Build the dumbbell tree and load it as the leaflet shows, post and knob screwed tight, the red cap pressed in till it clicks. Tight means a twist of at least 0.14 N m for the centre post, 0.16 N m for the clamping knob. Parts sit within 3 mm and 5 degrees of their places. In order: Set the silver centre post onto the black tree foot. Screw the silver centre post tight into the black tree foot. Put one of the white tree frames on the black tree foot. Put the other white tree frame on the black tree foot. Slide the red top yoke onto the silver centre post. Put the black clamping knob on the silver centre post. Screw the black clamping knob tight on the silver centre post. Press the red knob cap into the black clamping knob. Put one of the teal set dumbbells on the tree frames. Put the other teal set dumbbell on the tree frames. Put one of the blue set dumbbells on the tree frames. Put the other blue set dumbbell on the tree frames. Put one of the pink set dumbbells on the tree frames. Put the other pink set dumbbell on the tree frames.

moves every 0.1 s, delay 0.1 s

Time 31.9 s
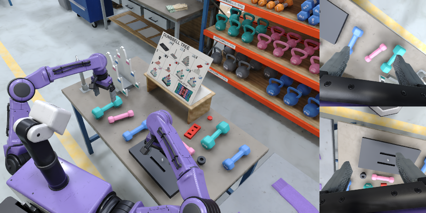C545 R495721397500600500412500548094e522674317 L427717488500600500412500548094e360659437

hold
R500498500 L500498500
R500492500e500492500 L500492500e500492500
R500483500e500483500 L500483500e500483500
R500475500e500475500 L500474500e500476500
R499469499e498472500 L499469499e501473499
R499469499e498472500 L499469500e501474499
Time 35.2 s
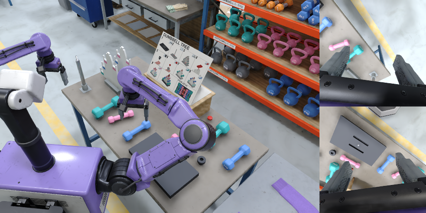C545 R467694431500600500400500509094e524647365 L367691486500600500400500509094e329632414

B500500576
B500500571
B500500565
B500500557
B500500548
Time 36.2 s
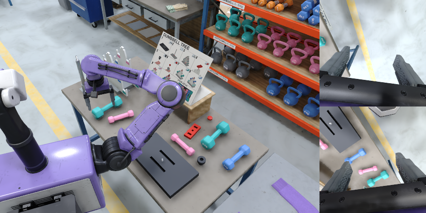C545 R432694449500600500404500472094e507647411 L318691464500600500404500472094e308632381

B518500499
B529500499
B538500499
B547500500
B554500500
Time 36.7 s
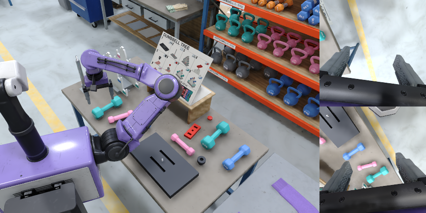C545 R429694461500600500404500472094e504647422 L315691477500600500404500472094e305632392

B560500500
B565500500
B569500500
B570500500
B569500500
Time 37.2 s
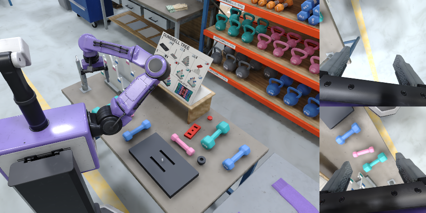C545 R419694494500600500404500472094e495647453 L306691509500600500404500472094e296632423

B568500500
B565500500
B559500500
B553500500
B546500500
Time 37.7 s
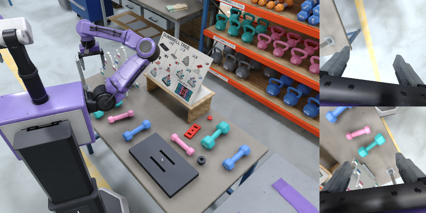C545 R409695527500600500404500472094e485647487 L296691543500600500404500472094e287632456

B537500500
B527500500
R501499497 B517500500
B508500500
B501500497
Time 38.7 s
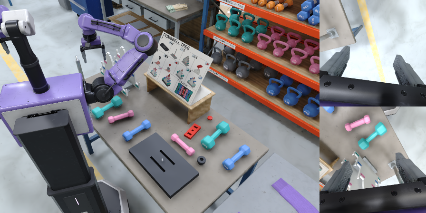C545 R410694540500600500403500477094e483647500 L298691561500600500403500477094e283632478

L502500500 B500500456
B500500451
R501500499 B500500445
B500500439
R501500500 B500500434
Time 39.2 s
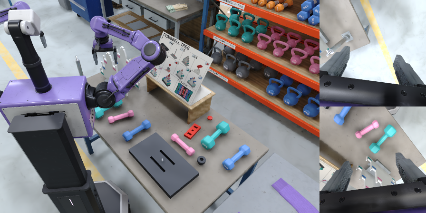C545 R428694532500600500400500495094e491647481 L322691573500600500400500495094e291632493

B500500431
L501499500 B500500427
B500500423
R500500499 B500500419
B500500417
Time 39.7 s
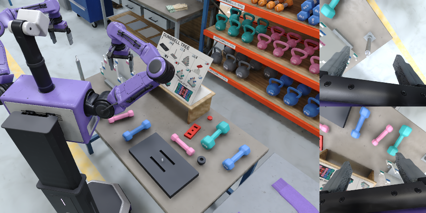C545 R451694514500600500402500522094e498647449 L359691583500600500402500522094e308632513

B500500416
B500500414
B500500413
B500500413
L500500499 B500500414
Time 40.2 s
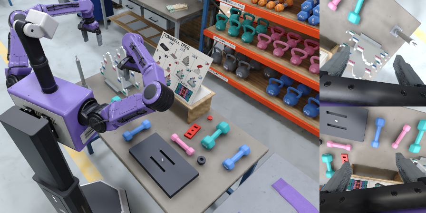C545 R470694487500600500414500551094e495647410 L405691581500600500414500551094e334632530

B500500415
B500500416
B500500418
B500500421
B500500425
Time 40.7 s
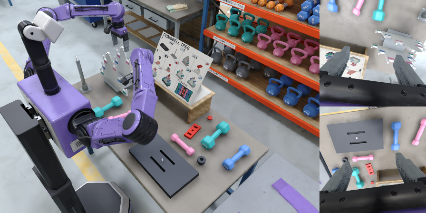C545 R480694455500600500434500575094e480648375 L446691564500600500434500575094e364632538

B500500428
B500500432
L499500501 B500500437
B500500443
B500500449
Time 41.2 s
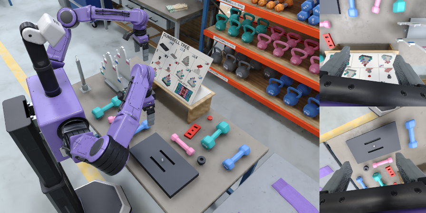C545 R480694428500600500455500589094e459648350 L475691542500600500455500589094e389632538

B500500454
L499500501 B500500460
B500500466
R500500501 B500500473
L499500501 B500500480
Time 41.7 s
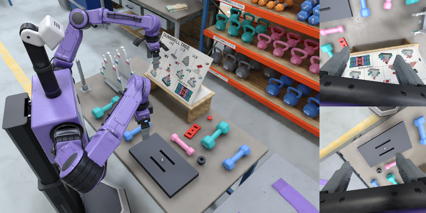C545 R477694413500600500469500595094e443648337 L490691526500600500469500595094e405632534

B500500487
L499500502
hold
R500500501
hold
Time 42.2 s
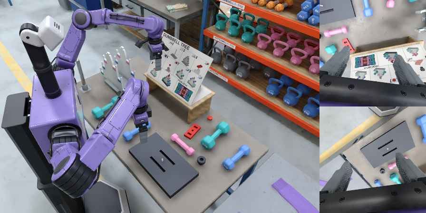C545 R476694410500600500472500596094e439647335 L492691523500600500472500596094e409632533

hold
hold
R504501494500495500472e504509495 L493506508500498500460
R508502489500490500500e508518491 L484514518500495500460
R513503482500485500500e511528486 L475522530500492500460
R516504477500481500500e510532485 L469527536500490500489
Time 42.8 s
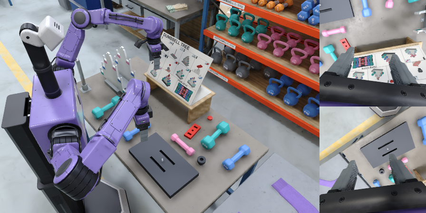C545 R478695408500600500467500594066e440650333 L490693526500600500469500595061e406632535

R518504474500479500500e509534486 L464528540500489500500
R519505473499478500500e506530488 L461527541500489500500
R519505474499478500500 L458523541500489500500
R518504475499478499500 L457521540500489500500
R518504475500478499500 L455517539500486501500
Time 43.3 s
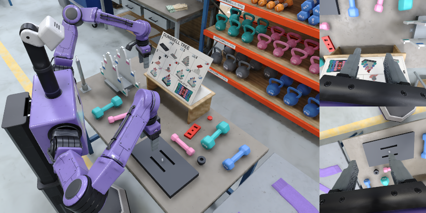C545 R486697397499600500439499579066e444664327 L474705544501600500454500589050e392633547

R517503476500478499500 L455514536500484501500e457519527
R515504478500481500500 L460509530500485501500e455548548
R513503482499485500500 L466506525500486501500e459572558
R512503485499487500500 L470504525501487501500e467580550
R513503484499486500500 L466503527501486501500
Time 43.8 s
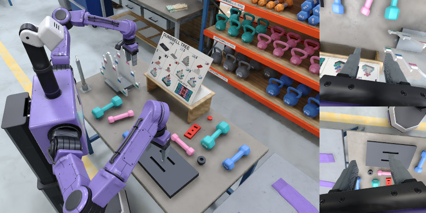C545 R493699386500600501417499556066e443671324 L456711558501600499436501577050e372648564

R516504478500482500500 L458501530501484501500
R516504476500482500500 L450500531501482501500
R514503479500483499500 L446500532501480501500e477586503
R509502486499488499500 L451501530501482501500e475557494
R505501493 L459502526501485501500e473525491
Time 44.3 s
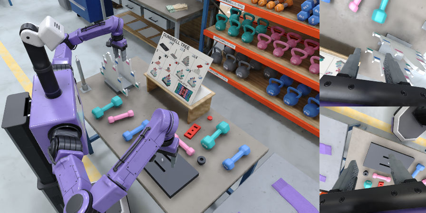C545 R499700377500600501406499533066e442674323 L437712571501600499419501559050e360691575

L467500520501488501500e473505491
L471500516501490502500e476499492
L469499516501490502500e473498490
L459501520501488501500e467499485
L449502523500488501500e459499479
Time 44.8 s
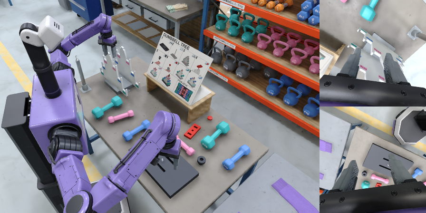C545 R500700375500600500404500528066e442675323 L421712580501600500409501542050e348698571

L442503524500489501500e456499474
R499499500 L440503522500490501500e457497471
L440504520500491501500e459495469
L440504519500491501500e463495468
L440505518500491501500e465494466
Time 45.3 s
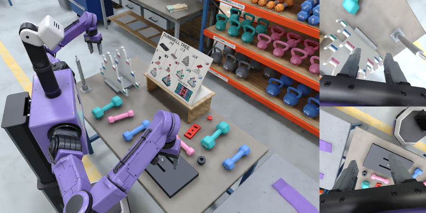C545 R500700375500600500404500528066e442675323 L396714591501600500403501525050e328698560

L439505517500491500500e468493465
L439506516501491500500e471492464
L444507514501492501500e476493467
L457512510500494501500e485497477
L471514506500496501500e491501485
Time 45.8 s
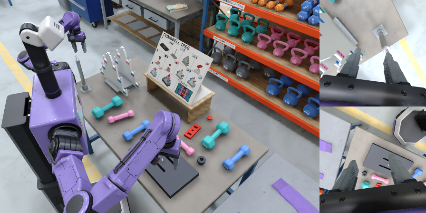C545 R500700375500600500404500528066e442675323 L370716599501600500401501512050e314695545

L486510504e496502493
hold
hold
hold
hold
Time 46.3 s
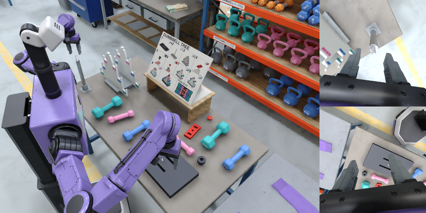C545 R500700375500600500404500528066e442675323 L362720601500600500400500508050e312695541

hold
L499508503
L498517505500500499500
L498524505
R500500500 L498526503
L499527501
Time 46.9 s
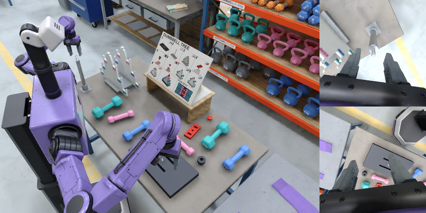C545 R500700375500600500404500528066e442675323 L362725602500600500400500508050e312699541

L500527500e503524495
L500526500
L500526500
L500527500e500511494
L500525500e500508495
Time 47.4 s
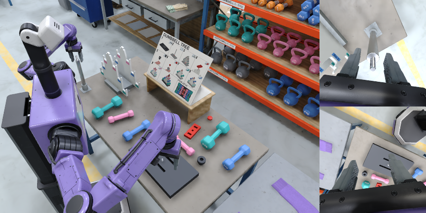C545 R501700375500600500404500528066e442675323 L361737602501600500400501508050e313709539

L500516500e500505497
L500507500
hold
hold
L500500500500500500460
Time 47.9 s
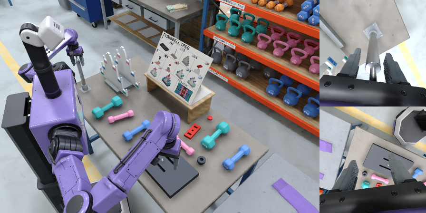C545 R500700375500600500404500528066e442675323 L361744603501600500400501508050e313711537

L500500500500500500460
L500500500500500500467
hold
L500498500
L500491500
L500481500
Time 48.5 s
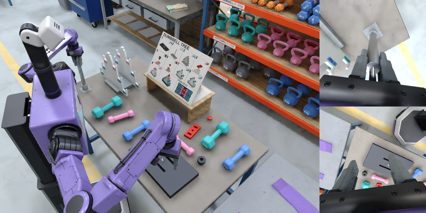C545 R500700375500600500404500528066e442675323 L361744603500600500400500508025e313711537

L500471499
L500466499e498477507
L500467499
L501471500
L500482500
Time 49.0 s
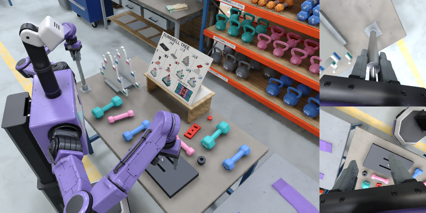C545 R500700375500600500404500528066e442675323 L361732602500600500400500508025e312703539

L500491500
hold
L500499500
hold
L502499499
L512495494500501500500
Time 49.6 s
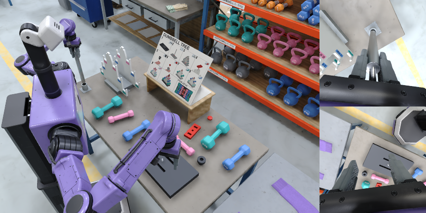C545 R500700375500600500404500528066e442675323 L361728603501600500400501508025e312699540

L524491487500502500500
L539486478500503500500
L548483472500503500500e507481514
L554483466500504500500e509482517
L554486463500504500500e511484519
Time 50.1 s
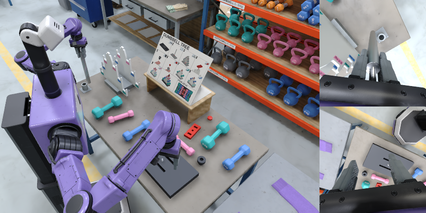C545 R500700375500600500404500528066e442675323 L376723594500600500401500512025e313694543

L552490460499505500500e513485519
L550492458499506500500e515486521
L548496455499508500500e518491523
L547499452500510499500e522493524
L545501450500511499500
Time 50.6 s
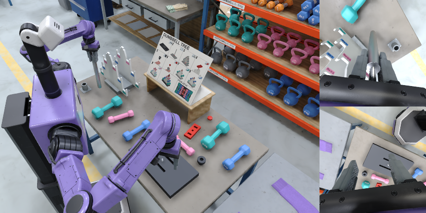C545 R500700375500600500404500528066e442675323 L398720575500600500402500521025e320687552

L543503449500510499500
L542503448499510500500
L542504448499509500500
L543504448499509500500
L543504449500509499500
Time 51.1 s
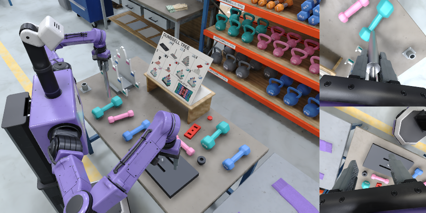C545 R500700375500600500404500528066e442675323 L417721552500600500407500536025e334684565

L543504448500510499500
L543504448500510499500
L543503448499510499500
L542503448499509500500
L542503448500510500500
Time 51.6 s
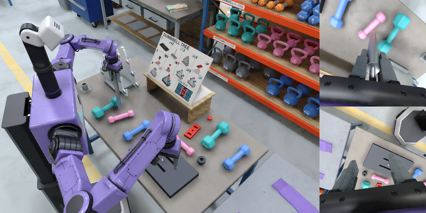C545 R501700375500600500404500528066e442675323 L436723528500600500413500550025e367688576

L542503448500510499500
L542503447500511499500
L541502447499511499500
L541502446500510499500e566492471
L541502447500508499500e561490467
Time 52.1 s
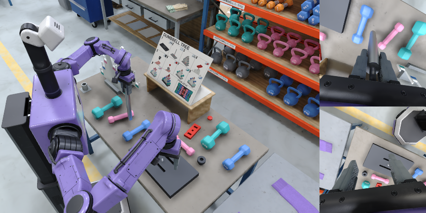C545 R501700375500600500404500528066e442675323 L454725504500600500422500563025e402690571

L541503447500507499500e558492461
L540503447500506499500e552497459
L540502446500506499500e549500454
L540502446500506499500e545502450
L539501446500506499500e540503447
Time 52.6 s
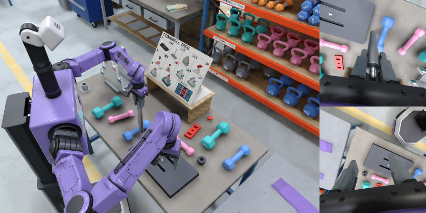C545 R501700375500600500404500528066e442675323 L472727480500600500429500571025e428688553

L539502446500506499500e535504445
L538502445499507499500e530504442
L539501445499507499500e526503439
L538501445500507499500e521503435
L537502448500506499500
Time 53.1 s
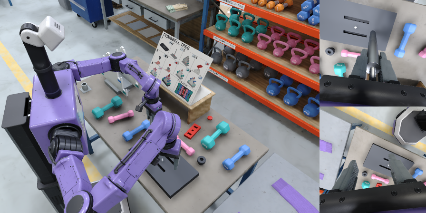C545 R501700375500600500404500528066e442675323 L489728455499600500437500578025e443689527

L530508457500506499500
L521513470
L511511484
L505505495500501499500
hold
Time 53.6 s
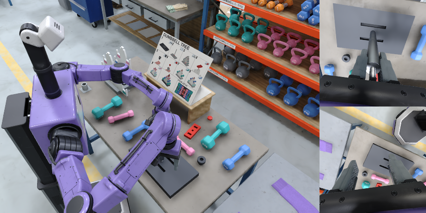C545 R501701375500600500404500528066e442675323 L499732439499600500442500582025e447690504

hold
hold
hold
hold
L500500501
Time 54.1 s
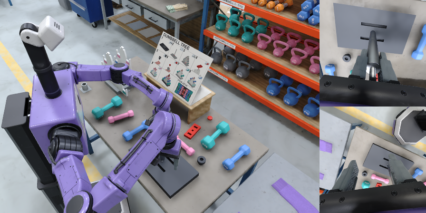C545 R501701375500600500404500528066e442675323 L499732439500600500443500582025e447690504

L499502501500500499500e500505501
L499505501
L499506501
L499506501
L499506501
L500508500
